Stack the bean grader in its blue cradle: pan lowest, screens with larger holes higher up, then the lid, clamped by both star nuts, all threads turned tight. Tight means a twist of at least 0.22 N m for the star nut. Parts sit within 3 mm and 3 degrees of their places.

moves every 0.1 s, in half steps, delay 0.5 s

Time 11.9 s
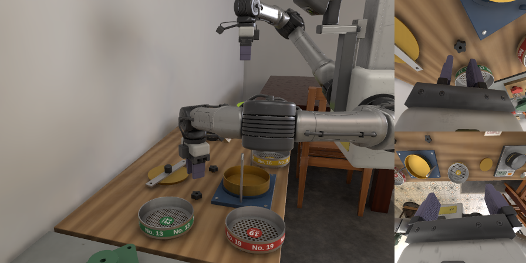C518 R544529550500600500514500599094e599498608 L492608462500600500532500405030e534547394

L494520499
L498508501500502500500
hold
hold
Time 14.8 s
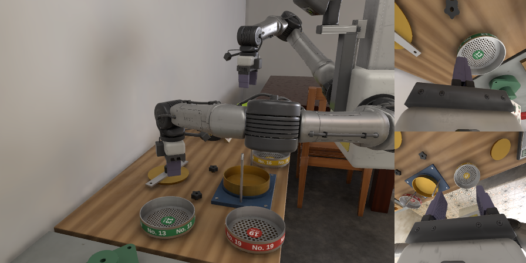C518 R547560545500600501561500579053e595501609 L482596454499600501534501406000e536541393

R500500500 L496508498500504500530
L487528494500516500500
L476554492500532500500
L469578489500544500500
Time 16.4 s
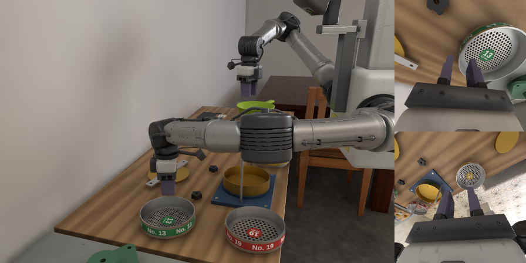C518 R548563544500600500565500576030e595501609 L476614452500600500504500400030e533552395

L500512500
hold
hold
L500500500
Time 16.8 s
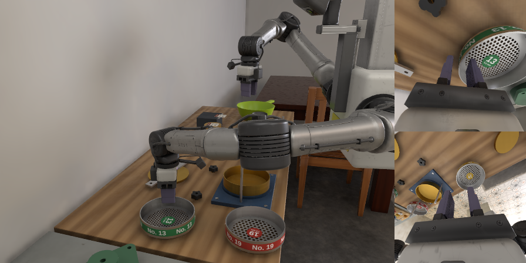C518 R548563544500600500565500576030e595501609 L476622452500600500504500400030e533556396

hold
hold
hold
hold
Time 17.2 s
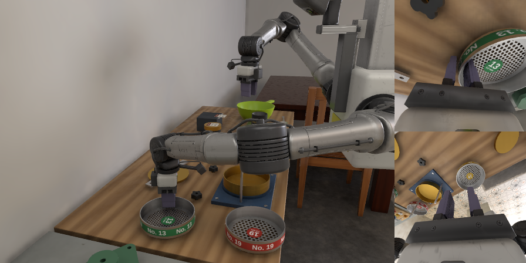C518 R548563544500600500565500576030e595501609 L476625452500600500504500400010e532558397

R502522496500512500500 L501474502500492500500
R506548491500524500500 L501444502500484500500e504464495
R508576486500536500500e471516495 L504410502500468500500e506446494
R508590483500542500500e459528495 L507392503499456498500e508442495
R510598482500546500500e450542499 L515384509499448498500e510442494
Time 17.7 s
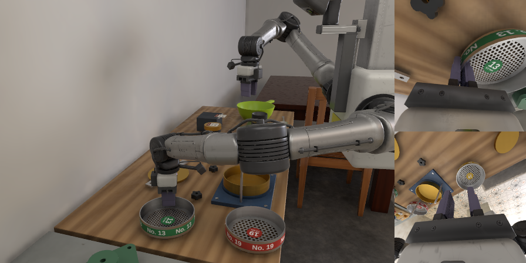C518 R548563544500600500565500576030e595501609 L476625452500600500504500400005e532558396

R510598482500548500500e446544496 L522386517500448500500e512438497
R511600484500548500500e443552496 L534394524498448501500
R511600484498548501500e444556490 L542398530497448499500
R509598485498548501500e445566494 L554406537499448498500
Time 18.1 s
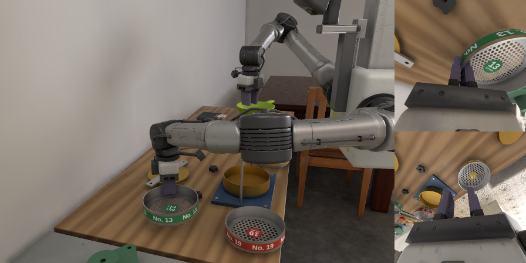C518 R549577542500600500581500559030e590504607 L477610453500600500524500403005e534549395

R508594486500546500500e447570495 L565418544502448499500
R506576491500534500500e460560492 L577434551500448500500
R504554495500520500500e476548503 L584450556499448498500
R502526499 L590468561499448498500
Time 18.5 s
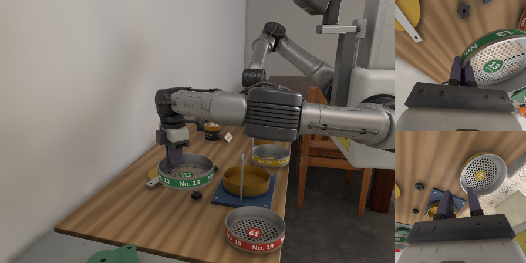C518 R551597538500600500596500529030e578514606 L484588457499600500558500419005e536537395

L592484565499448498500
R498500501 L589504563500450500500
L580520556502456499500e499478529
L557538538501468497500
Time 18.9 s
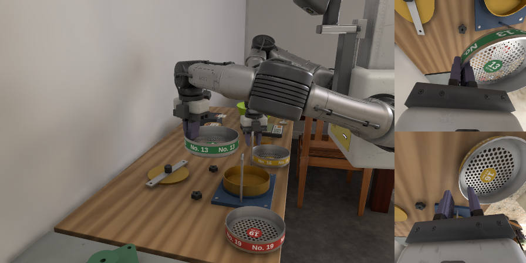C518 R553613536501600500600499505030e570527605 L498574467499600500584501446005e539526396

L529552520501482497500
L509578506501492497500
L501598502e478544507
L500610500e478548509
